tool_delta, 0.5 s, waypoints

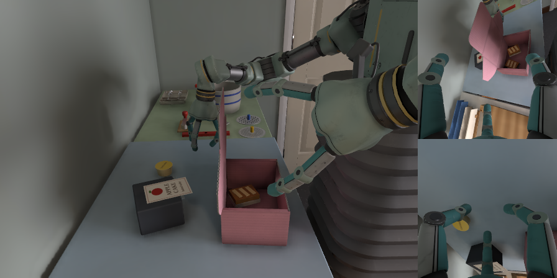R -51 427 840, -17 98 -6, 65 7 -75, 67, tips 0 -41 146, 36 21 147, -36 21 147. L 105 187 377, -47 56 68, 87 14 48, 142, tips 0 82 147, 71 -41 147, -71 -41 147. Base. Camera 509, -2 44 90, 100 5 0

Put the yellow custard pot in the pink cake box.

R380457525487494475501i501500500m500499500 L500500500500500500500 B500500500
